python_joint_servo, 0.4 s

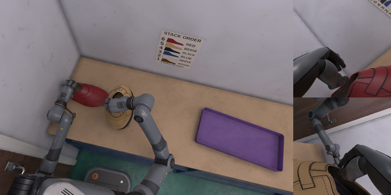R joints 43 31 -10 117 94 -86 -61, 511 -4 299, 37 48 -79, -52 82 25, 0, tips 17 41 123, 24 57 124, 6 55 124, -13 51 121. L joints -1 12 -4 115 -3 -29 10, 632 278 134, 74 3 -67, -67 8 -74, 25, tips 17 -26 123, 25 -68 125, 6 -68 125, -14 -68 121. Torso joints 660. Camera 190 -175 1221, 40 0 -92, 19 -98 9
right.servo_j([0.756, 0.541, -0.183, 2.048, 1.647, -1.498, -1.058])
right.gripper.move(0.000)
right.move_thumb(0.017, 0.041, 0.123)
right.move_index(0.024, 0.057, 0.124)
right.move_middle(0.006, 0.055, 0.124)
right.move_ring(-0.013, 0.051, 0.121)
left.servo_j([-0.021, 0.210, -0.067, 2.010, -0.045, -0.500, 0.173])
left.gripper.move(0.025)
left.move_thumb(0.017, -0.026, 0.123)
left.move_index(0.025, -0.068, 0.125)
left.move_middle(0.006, -0.068, 0.125)
left.move_ring(-0.014, -0.068, 0.121)
torso.move(0.660)

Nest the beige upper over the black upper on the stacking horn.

right.servo_j([0.747, 0.542, -0.191, 2.044, 1.636, -1.493, -1.074])
right.gripper.move(0.004)
right.move_thumb(0.017, 0.039, 0.123)
right.move_index(0.024, 0.059, 0.124)
right.move_middle(0.006, 0.059, 0.124)
right.move_ring(-0.013, 0.054, 0.121)
left.gripper.move(0.026)
